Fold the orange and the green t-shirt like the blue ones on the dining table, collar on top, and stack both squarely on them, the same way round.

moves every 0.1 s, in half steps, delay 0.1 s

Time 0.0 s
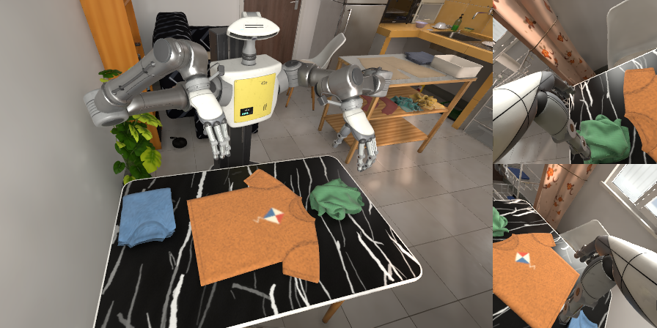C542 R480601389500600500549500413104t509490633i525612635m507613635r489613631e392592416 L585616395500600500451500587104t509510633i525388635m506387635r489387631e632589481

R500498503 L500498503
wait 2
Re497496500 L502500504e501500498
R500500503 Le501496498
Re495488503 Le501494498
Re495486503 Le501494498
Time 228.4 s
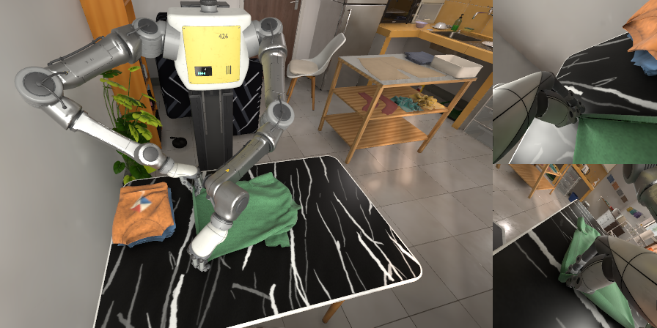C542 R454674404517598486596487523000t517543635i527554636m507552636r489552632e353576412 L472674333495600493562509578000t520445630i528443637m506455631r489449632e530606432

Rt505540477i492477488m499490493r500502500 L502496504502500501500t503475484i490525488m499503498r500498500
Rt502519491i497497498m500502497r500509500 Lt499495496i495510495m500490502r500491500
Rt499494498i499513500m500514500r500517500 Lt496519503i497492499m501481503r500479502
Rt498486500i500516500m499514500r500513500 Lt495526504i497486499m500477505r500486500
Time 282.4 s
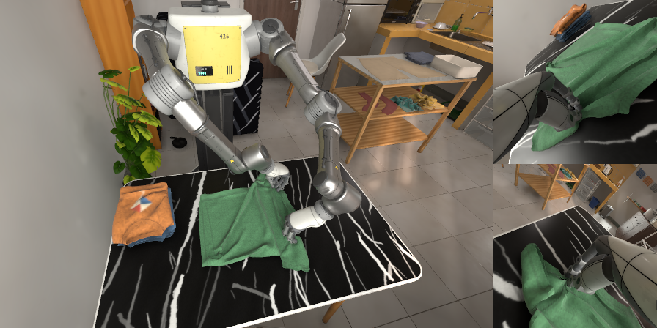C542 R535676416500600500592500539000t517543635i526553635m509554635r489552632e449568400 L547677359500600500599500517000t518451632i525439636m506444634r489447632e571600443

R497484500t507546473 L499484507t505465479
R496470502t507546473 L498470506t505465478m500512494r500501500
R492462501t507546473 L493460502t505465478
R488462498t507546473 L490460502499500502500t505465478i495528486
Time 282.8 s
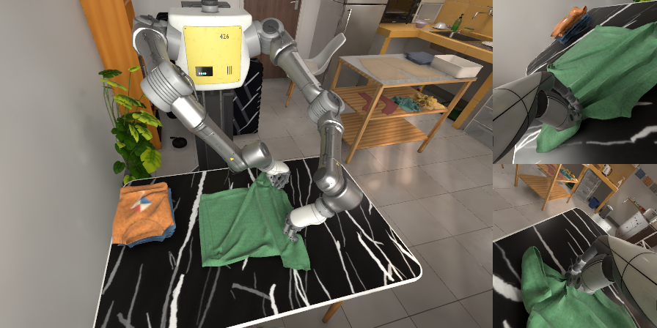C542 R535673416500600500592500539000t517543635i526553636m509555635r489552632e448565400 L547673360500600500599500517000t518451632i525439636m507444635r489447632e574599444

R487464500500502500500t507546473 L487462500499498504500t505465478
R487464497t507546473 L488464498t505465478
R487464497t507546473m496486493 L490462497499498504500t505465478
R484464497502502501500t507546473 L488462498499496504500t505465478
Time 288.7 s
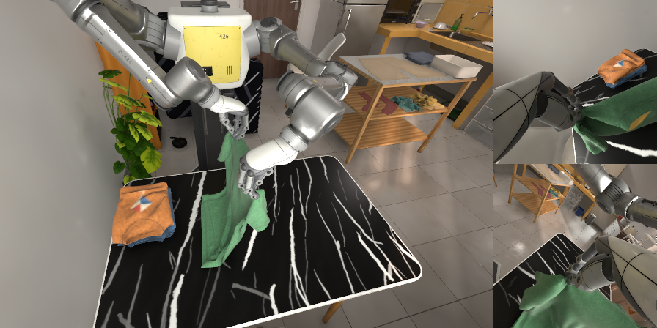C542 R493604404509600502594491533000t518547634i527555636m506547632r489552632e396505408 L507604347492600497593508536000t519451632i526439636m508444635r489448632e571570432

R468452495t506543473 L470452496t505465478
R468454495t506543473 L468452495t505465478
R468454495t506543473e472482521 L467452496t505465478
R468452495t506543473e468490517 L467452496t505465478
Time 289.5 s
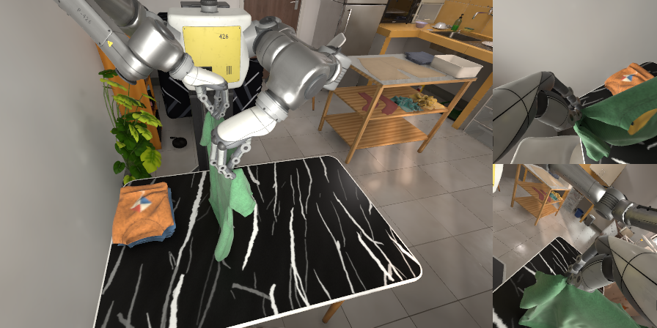C542 R478583400509600503594491532000t518547634i527555636m506547632r489552632e381495420 L492583343492600497593508535000t519451632i526439636m508444635r489448632e560557426

R459462493t506543474e461510512 L461460494t505465478
R459460493t506543474e461510512 L459460493t505465478
R461460494t506543474e463512511 L461458494498498499500t505465478
R462460492t506543474e464514509 L460460495t505465478
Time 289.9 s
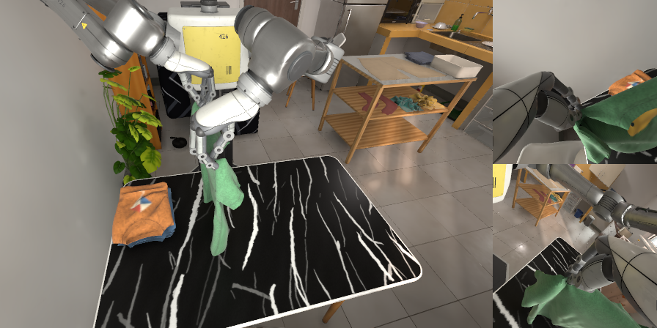C542 R469574398509600503594491533000t518547634i527555636m506547632r489552632e371496424 L483575341492600497593508535000t519451632i526439636m508444635r489448632e551550423

R473472496t506543473e478512505 L473472498t505465478
R490488500t506543473 Lt505465478
Rt506543474 L503496503t505465478
Rt506543474 Lt505465478
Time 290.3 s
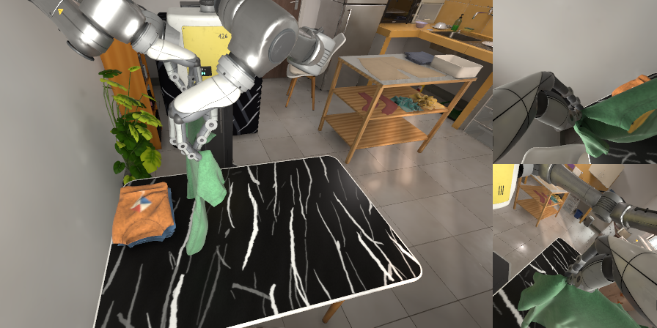C542 R463569397509600503594491533000t518547634i527555636m506547632r489552632e365498426 L477569340493600497593508536000t519451632i526439636m508444635r489448632e545546422

Rt506543473 Lt505465478
Rt506543473 Lt505465478
Rt506543474 Lt505465478
R502498507t506543474 L502498507t505465478
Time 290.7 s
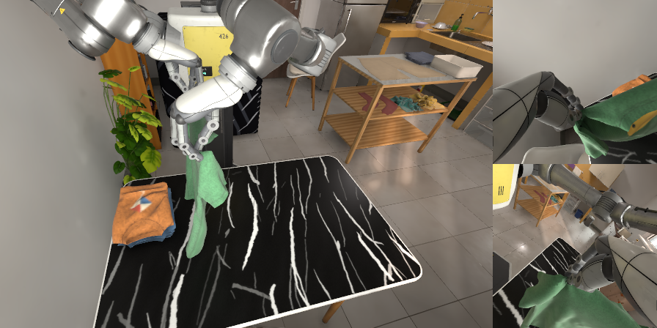C542 R464569397508600503594491533000t518547634i527555636m506547632r489552632e365498426 L477569340493600496593508536000t519451632i526439636m508444635r489448632e545546422

Rt506543474 Lt505465478
Rt506543473 Lt505465478
Rt506543473 Lt505465478
Rt506543474 Lt505465478
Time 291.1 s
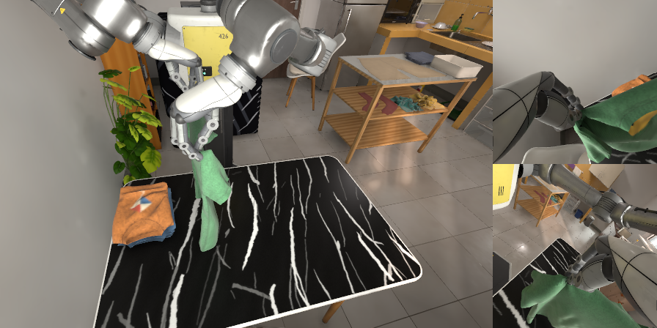C542 R464569397508600503594491533000t518547634i527555636m506547632r489552632e365498426 L477569340493600496593508536000t519451632i526439636m508444635r489448632e545546422

Rt506543474 Lt505465478
Rt506543474 Lt505465478
Rt506543473 Lt505465478
Rt506543473 Lt505465478
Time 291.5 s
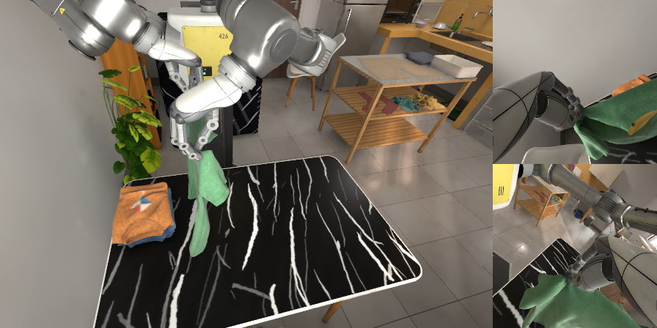C542 R463569397508600503594491533000t518547634i527555636m506547632r489552632e365498426 L477569340493600496593508536000t519451632i526439636m508444635r489448632e545546422

Rt506543474 Lt505465478
Rt506543474 Lt505465478
Rt506543473 Lt505465478
Rt506543473 Lt505465478
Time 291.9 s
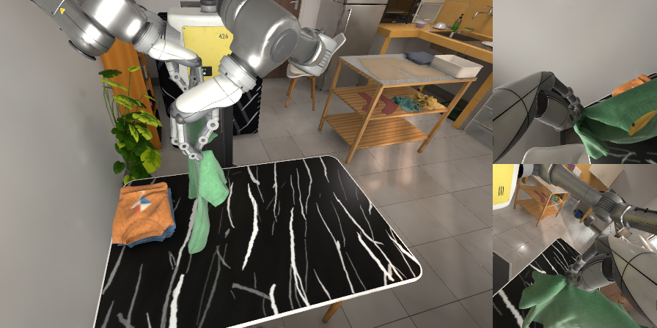C542 R464569397508600503594491533000t518547634i527555636m506547632r489552632e365498426 L477569340493600496593508536000t519451632i526439636m508444635r489448632e545546422

Rt506543474 Lt505465478
Rt506543474 Lt505465478
Rt506543474 Lt505465478
Rt506543474 Lt505465478
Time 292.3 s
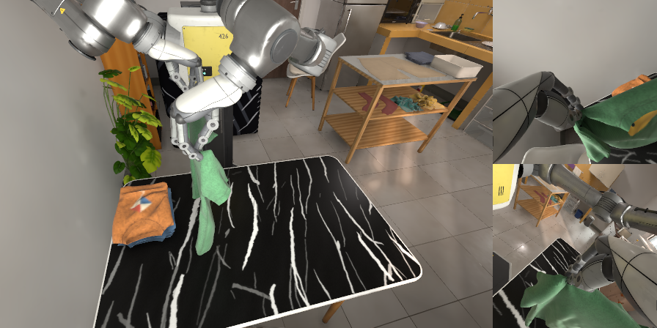C542 R464569397508600503594491533000t518547634i527555636m506547632r489552632e365498426 L477569340493600496593508536000t519451632i526439636m508444635r489448632e545546422

Rt506543473 Lt505465478
Rt506543473 Lt505465478
Rt506543474 Lt505465478
Rt506543474 Lt505465478
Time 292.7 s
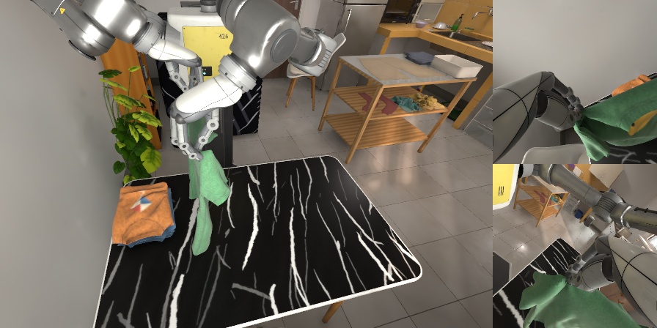C542 R464569397508600503594491533000t518547634i527555636m506547632r489552632e365498426 L477569340493600496593508536000t519451632i526439636m508444635r489448632e545546422

Rt506543473 Lt505465478
Rt506543473 Lt505465478
Rt506543474 Lt505465478
Rt506543474 Lt505465478
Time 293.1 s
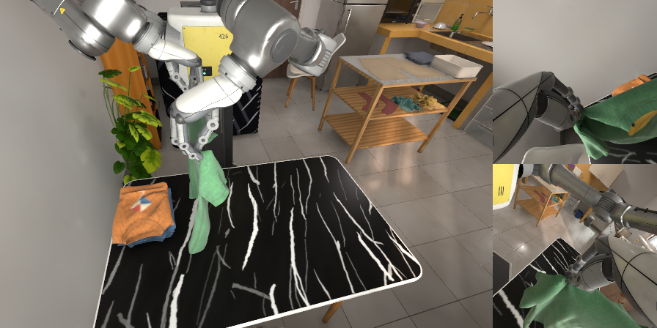C542 R464569397508600503594491533000t518547634i527555636m506547632r489552632e365498426 L477569340493600496593508536000t519451632i526439636m508444635r489448632e545546422

Rt506543474 Lt505465478
Rt506543474 Lt505465478
Rt506543473 Lt505465478
Rt506543473 Lt505465478
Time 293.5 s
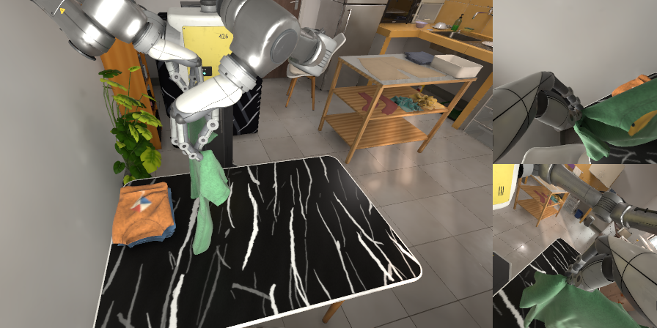C542 R464569397508600503594491533000t518547634i527555636m506547632r489552632e365498426 L477569340493600496593508536000t519451632i526439636m508444635r489448632e545546422

Rt506543474 Lt505465478
Rt506543474 Lt505465478
Rt506543474 Lt505465478
Rt506543473 Lt505465478
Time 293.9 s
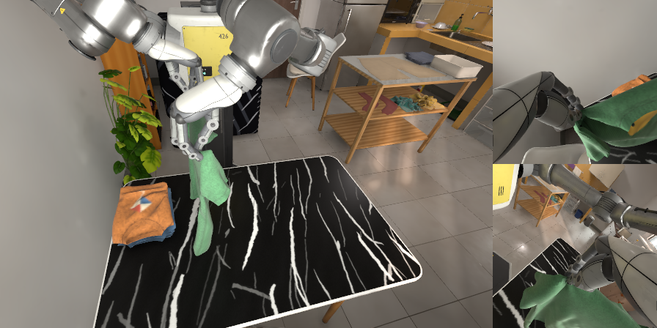C542 R464569397508600503594491533000t518547634i527555636m506547632r489552632e365498426 L477569340493600496593508536000t519451632i526439636m508444635r489448632e545546422

Rt506543473 Lt505465478
Rt506543474 Lt505465478
Rt506543474 Lt505465478
Rt506543474 Lt505465478
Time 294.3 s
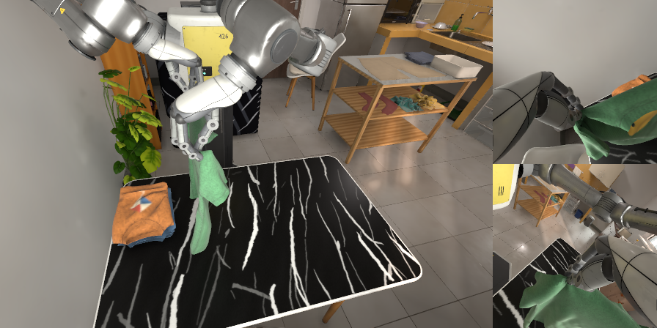C542 R464569397508600503594491533000t518547634i527555636m506547632r489552632e365498426 L477569340493600496593508536000t519451632i526439636m508444635r489448632e545546422

Rt506543474 Lt505465478
Rt506543474e499514489 Lt505465478
Rt506543473e489534478 Lt505465478
Rt506543473e483550473 Lt505465478
Rt506543473e483556470 Lt505465478
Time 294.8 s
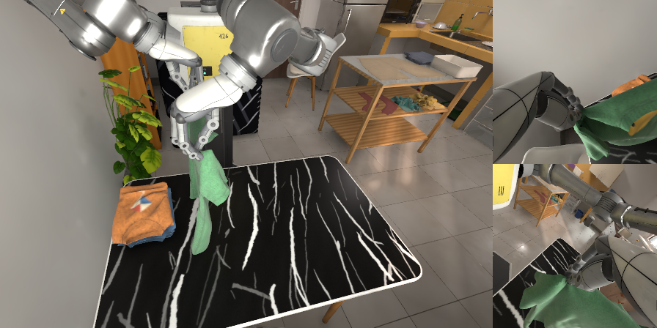C542 R464569397508600503594491533000t518547634i527555636m506547632r489552632e364501425 L477569340493600496593508536000t519451632i526439636m508444635r489448632e545546422

Rt506543474e486556470 Lt505465478
Rt506543474e487556471 Lt505465478
Rt506543473e493558471 Lt505465478
Rt506543473e494558472 Lt505465478
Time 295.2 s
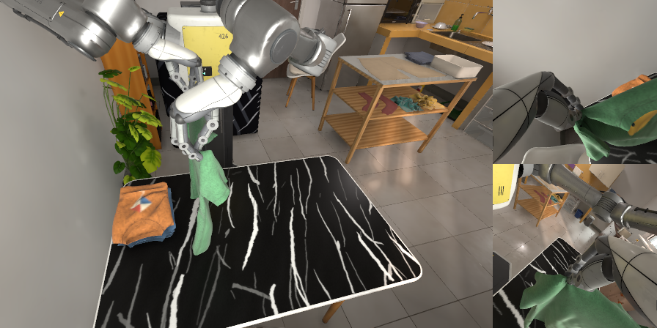C542 R463569397508600503594492533000t518547634i527555636m506547632r489552632e359512420 L477569340493600496593508536000t519451632i526439636m508444635r489448632e545546422

Rt506543473e496558473 Lt505465478
Rt506543474e499560473 Lt505465478
Rt506543474e502562473 Lt505465478
Rt506543473e504564473 Lt505465478
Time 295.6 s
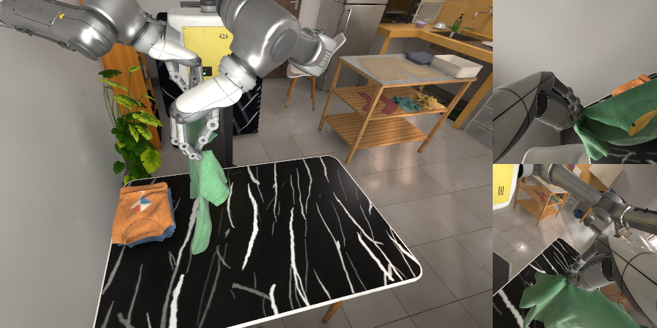C542 R463569397508600503594491533000t518547634i527555636m506547632r489552632e357524415 L477569340493600496593508536000t519451632i526439636m508444635r489448632e545546422

Rt506543473e507566472 Lt505465478
R505512504t506543474e511552478 L505512504500500503500t505465478
R507532504499498504500t506543474e514530483 L507532504499500504500t505465478
R510544503498498506500t506543474 L510544503498498506500t505465478
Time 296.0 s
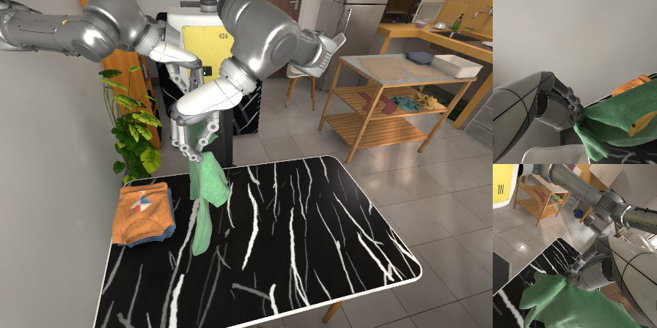C542 R464571397508600503594492533000t518547634i527555636m506547632r489552632e358536410 L477571340492600496593509536000t519451632i526439636m508444635r489448632e546547422

R513546503498500506500t506543473 L512546502499498507500t505465478
R518542507499500507500t506543473 L517544504499498507500t505465478
R526538509496500507500t506543473 L525538510498498506500t505465478
R532534511496500507500t506543474 L534534512t505465478
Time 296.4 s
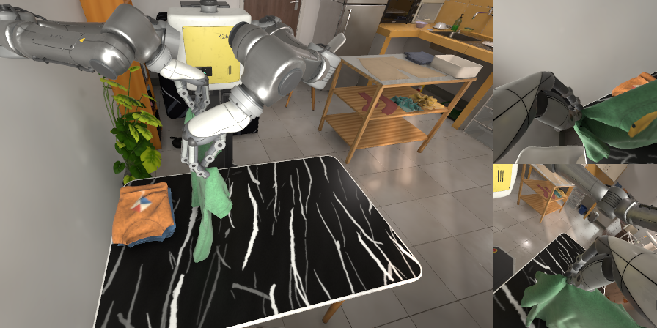C542 R467581398503600502594497533000t518547634i527555636m506547632r489552632e361539408 L480581340487599495592513537000t519451632i526439636m508444635r489448632e551556423

R535532514498500506500t506543474 L537532512498500506500t505465478
R537532512498500506500t506543473 L535532511498498506500t505465478
R537532512498500506500t506543473 L537534512499498504500t505465478
R537532512498500506500t506543473 L537534512499498504500t505465478
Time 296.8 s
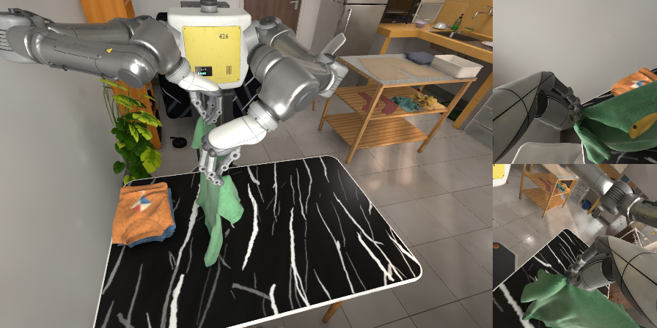C542 R474589399497600500594502534000t518548634i527556636m506547632r489552632e368540403 L487589342484598493591517538000t519451632i526439636m508444635r489448632e560563426

R535532511496500505500t506543474 L537532512499498504500t505465478e530524517
R537530512496502505500t506543474 L535532514497500503500t505465478
R535532514498500506500t506543474 L537532512497500503500t505465478
R537532512498500506500t506542473 L537532512499498504500t505465478
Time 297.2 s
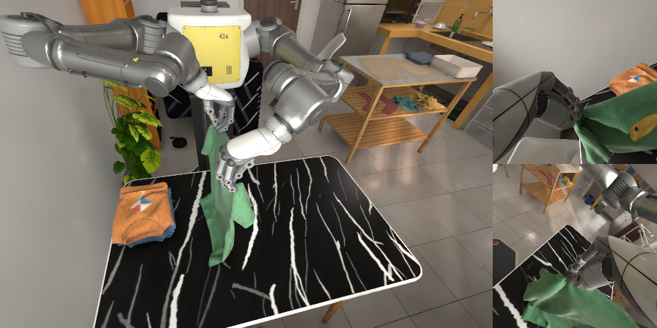C542 R482596401493600498594507533000t518548634i527556636m506547632r489552632e377541399 L495596344481598492590520539000t519451632i526439636m508444635r489448632e567569430

R535532511496500505500t506542473 L535532511499498504500t505465478
R535530511497500503500t506542474 L535532511499498504500t505465478
R534530512499500504500t506542474 L535530511497498503500t505465478
R537532512498500506500t506542474 L534532512497498503500t505465478
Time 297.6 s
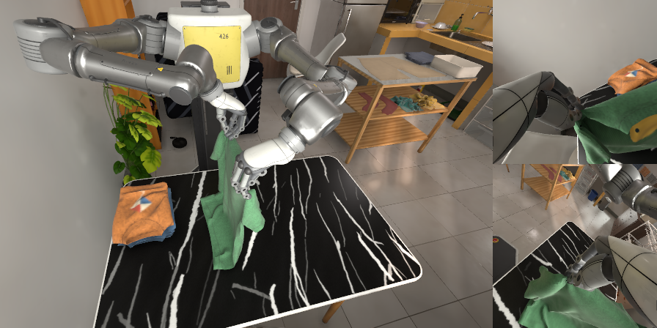C542 R489604403489599497594511533000t518548634i527556636m506547631r489552632e387542396 L503604345478597491589523540000t519451632i526439636m508444635r489448632e574575435

R537532512496500505500t506542474 L534532512499500504500t505465478
R535532511496500505500t506542474 L535532511499500504500t505465478
R534530512497500503500t506542474 L535532511497498503500t505465478
R534530512497500503500t506542474 L535532511497498503500t505465478
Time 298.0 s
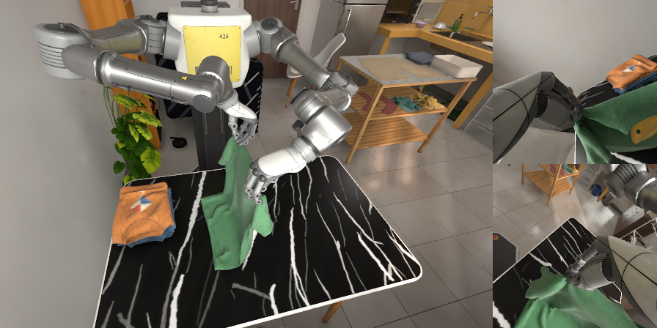C542 R497611405485599495593516533000t518548634i527556636m506547631r489552632e397544393 L511611347476596489588527540000t519451632i526439636m508444635r489448632e579581440

R534532512496500505500t506542474 L534530512499498504500t505465478
R535532511498502506500t506542474 L534532512499498504500t505465478
R535532511499500504500t506542474 L535532511497498503500t505465478
R534530509497500503500t506542474 L534530509497498503500t505465478e512516517
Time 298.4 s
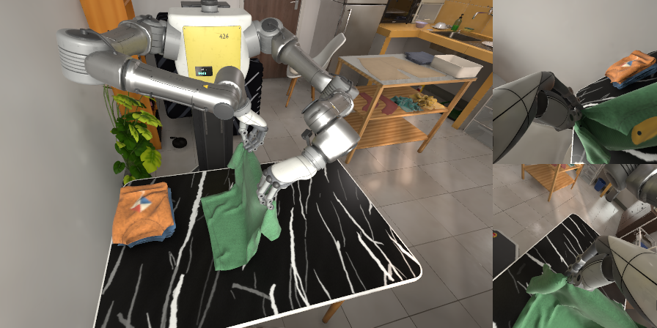C542 R505618407480598494592521533000t518548634i527556636m506547631r489552632e408546392 L518619349473595487586530541000t519451632i526439636m508444635r489448632e583587445

R532532511496500505500t506542474 L532532511499500504500t505465478
R534532512496500505500t506542474 L532532511499500504500t505465478
R534532512497500503500t506542474 L534532512497498503500t505465478
R532532511497500503500t506542474 L535532511497498503500t505465478
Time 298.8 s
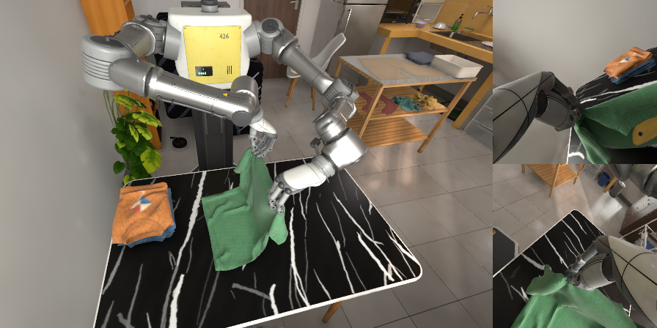C542 R512626409477597492591525533000t518549634i527556636m506547631r489552632e419548392 L526626351470594486585533541000t519451632i526439636m508444635r489448632e586591449

R532532511498500506500t506542474 L534530509497498503500t505465478
R534532509498500506500t506542474 L531532510497498503500t505465478
R532532511497500503500t506542474m499494497 L531532510497498503500t505465478
R532532511497500503500t506541474 L532532511t505465478
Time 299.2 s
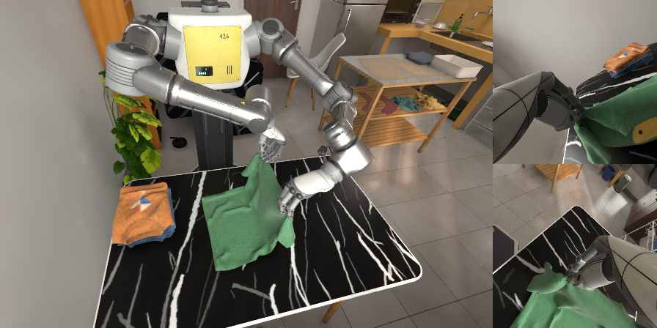C542 R520633410472596491590529532000t518549634i527556636m506546631r489552632e430552394 L534633353468593484583536542000t519451632i526439636m508444635r489448632e588595454

R532532511497500503500t506542474 L530532511499500504500t505465478
R532532511497500503500t506542474 L531532510499498504500t505465478
R531532510497500503500t506542474 L531532510497498503500t505465478
R531532510496500505500t506542474 L532534511t505465478
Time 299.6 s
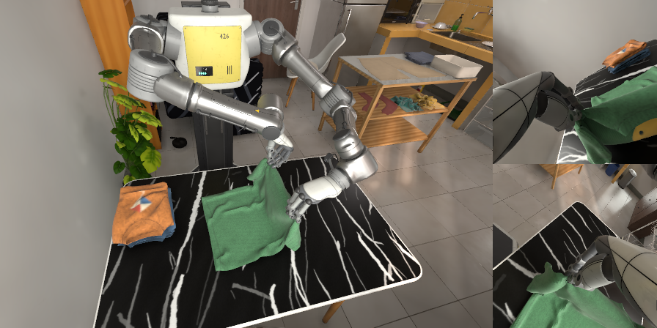C542 R527641412469595490589532532000t518549634i527556636m507546632r489552632e440557396 L541641354465592482582539543000t519451632i526439636m508444635r489448632e589600458

R532534511496500505500t506542474 L531532510497498503500t505465478
R532534511497500503500t506542474 L531532510t505465478e497510503
R531532510497500503500t506542474 L532532511497498503500t505465478e497508503
R531532510497500503500t506542474 L532532511497498503500t505465478
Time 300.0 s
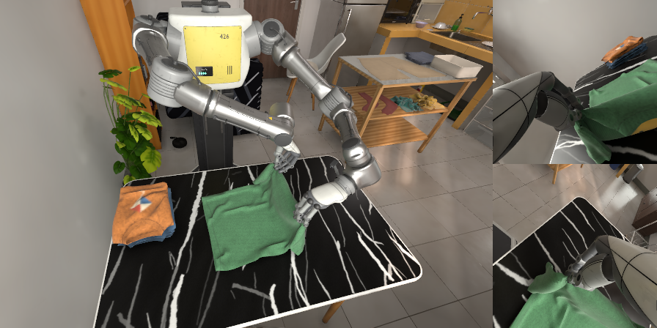C542 R535649414465593489588536532000t518549634i527556636m507546632r489552632e450562400 L548648356463591480580541543000t519451632i526439636m508444635r489448632e590603460

R532532511496500505500t506542474 L531534513t505465478
R532532511496500505500t506542473m498494496 L531532510499500502500t505465478
R532532511497500503500t506542473 L531532510499498504500t505465478
R531532510497500503500t506542474 L532532511t505465478
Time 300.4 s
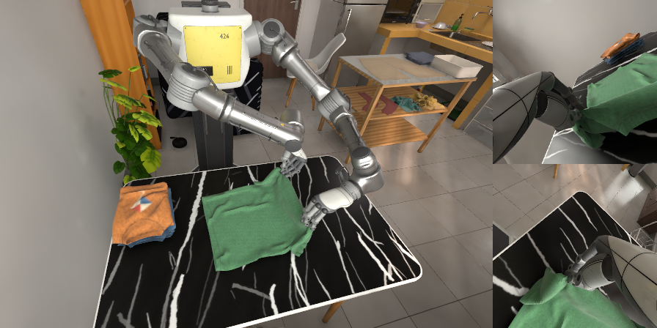C542 R542656416461591487586541531000t518549634i527557636m507546632r489552632e460568406 L556656358461590479579544543000t519451631i526439636m509444635r489448632e589606462

R532532511t506542474 L532532511499498502500t505465479
R532532511t506542474 L531528510t504465479
R532530511498500499500t506542474 L532530511t504465479
R532530511t506542474 L534528509t504465479i493529486
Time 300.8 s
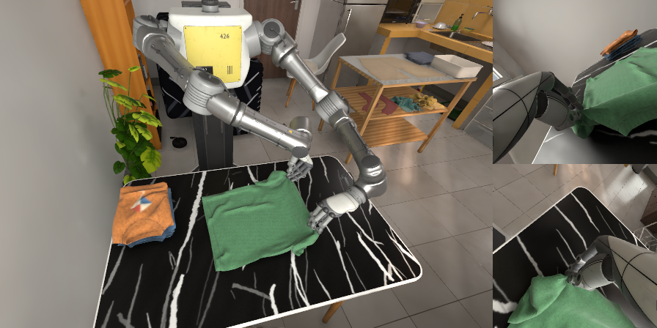C542 R549663417460591487585542531000t518549634i527557636m507546632r489552632e469575414 L562663360460589478577546543000t519450631i526439636m509443635r489448632e587608461

R532530511t506542474 L534528509t504465478r500501500
R522520508t506542474 L522520508t504465479m497514493
Rt506542474 Lt505465478
R497498503t506542473 Lt505465478
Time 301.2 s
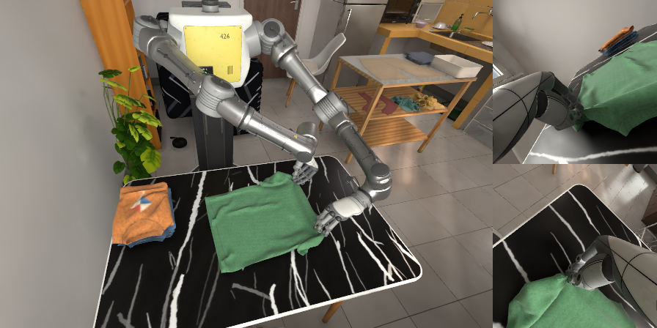C542 R556669419460591487585542531000t518549634i528557637m507546632r489552632e476582422 L570669361459589478577546543000t519450632i527439636m509443636r489449632e584607458

Rt506542473 Lt505465478m496514492
Rt506542473 Lt505465478
Rt506542474 Lt505465478
R497498500t506542474 Lt505465478
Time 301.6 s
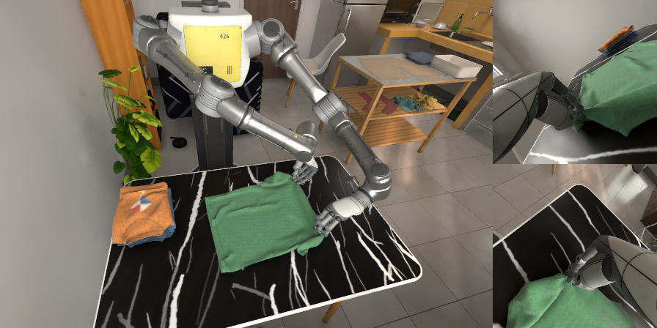C542 R556669419460591486585542531000t518549634i528557637m507546632r489552632e476582422 L570669361460589478578546543000t519450632i527439636m508444636r489449632e584607458

R496498499t506542473 Lt505465478m498514492
R496498499t506542473 Lt505465478
Rt506542473 Lt505465478
Rt506542474 Lt505465478
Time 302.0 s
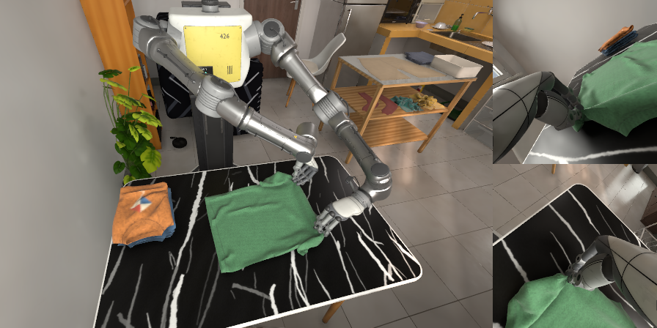C542 R556669418460591486585542531000t518550634i528557637m507546632r489552632e476582422 L570669361460589478578546544000t519450632i527439636m508444636r489449632e584607458

Rt506542474 Lt505465478
Rt506542473 Lt505465478
Rt506542473 Lt505465478
Rt506542473e498518506 Lt505465478
Rt506542474e496530507 Lt505465478
Rt506542474e497534510 Lt505465478
Rt506542473e498532512 Lt505465478
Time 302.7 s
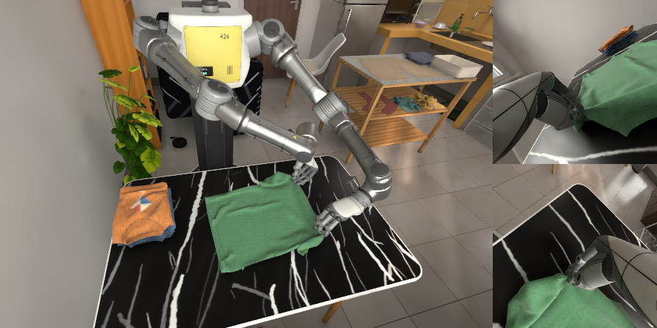C542 R556669418460591487585542531000t518550634i528557637m507546632r489552632e475585422 L570669361460589478578546544000t519450632i527439636m508444636r489449632e584607458

R497500503t506541473e500530513 Lt505465478
R499506504t506541473e504524517 L497504503t505465478
R501514506497502500500t506542474 L500512503t505465478
R502518504t506541474 L500516503t505465478
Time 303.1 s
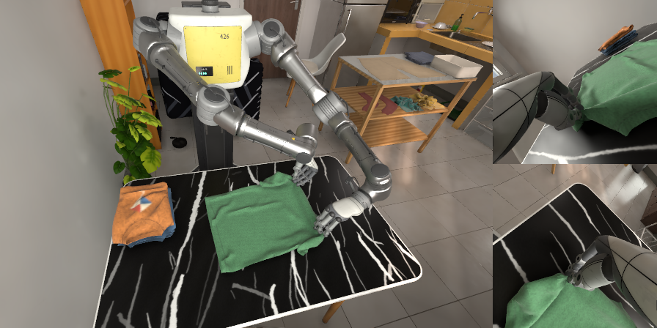C542 R556670419460591487586542530000t518550634i528557637m507546632r489552632e474590424 L570670361460589478578546544000t519450632i527439636m508444636r489449632e584607457

R500516503t506541474 L501514506498500499500t505465478
R499508504t506541474 L499506504t505465478
Rt506541474 Lt505465478
R497498503t506541474 Lt505465478
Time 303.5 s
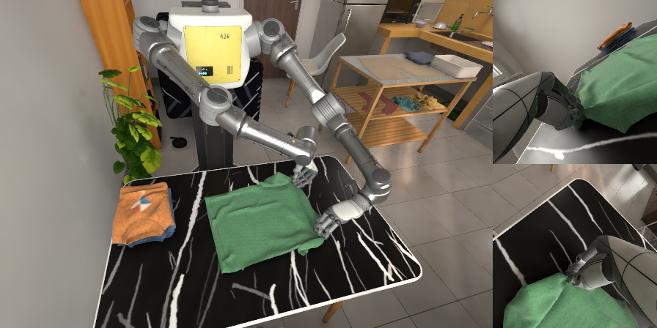C542 R557673419460590486586543529000t518550634i528557637m507546632r489552632e476592426 L571674361460589478578546543000t519450632i527439636m508444636r489449632e581607454

Rt506541474 Lt505465478
Rt506541474 Lt505465478
Rt506541474 Lt505465478
Rt506541474 L495494506t505465478
Rt506541474 Lt505465478
Rt506541474 Lt505465478
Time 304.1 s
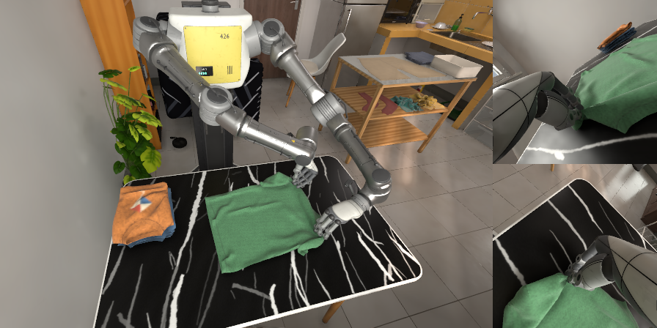C542 R557674419460591486586543529000t518550634i528557637m507546632r489552632e476592426 L570673361460589478578546543000t519450632i527439636m508444636r489449632e581607454

Rt506541474 Lt505465478
Rt506541474 Lt505465478
Rt506541474 Lt505465478
Rt505537478i491473487m499496498r500501500 Lt504469482i494526488m498512493r500498500
Rt501516491i496492496m500506501r500509501 Lt500488494i496512494m498501497r500491500
Rt498490499i498508499m501518503r500514501 Lt497511501i498496498m499489499r500484500
Rt497480501i499515500m500519504r500517500 Lt496520503i499490499m500485500r500481501
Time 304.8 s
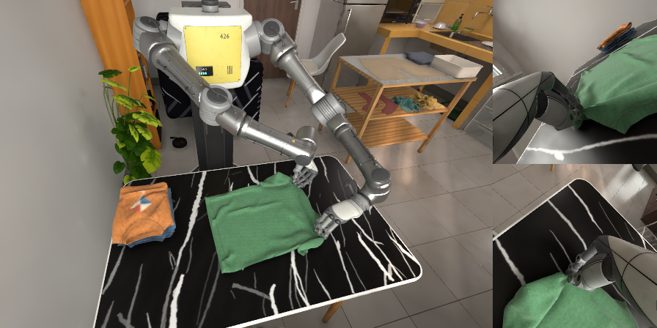C542 R557674419460591486586543529000t519550633i527560637m507549631r489557632e476592426 L570673361460589478578546543000t519450631i526438636m506442635r489443631e581607455

Rt496476502i498514498m501516503 Lt496523503i499490500m500486501r500488500
Rt497485502i499508499m499512502r500507499 Lt498513502m500494501
Rt499496500i499501499 Lt499503500i500498500m500499500
Rt500501500i500498500r500501500
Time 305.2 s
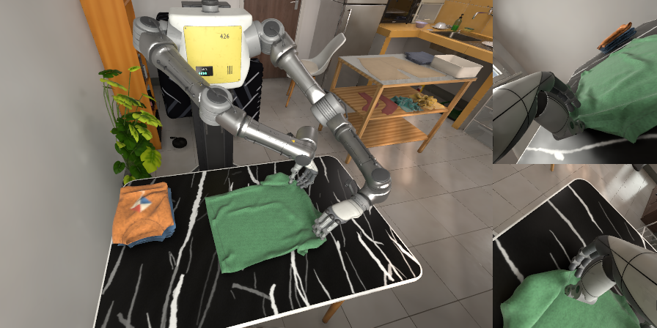C542 R557674419460591486586543529028t515528634i525574635m507569635r488572631e476592426 L570673361460589478578546543028t515472634i524428636m506428636r489428631e581607455

Li501501500
hold
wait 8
R494486501500500497500 L501486506
R493476499 L505476507
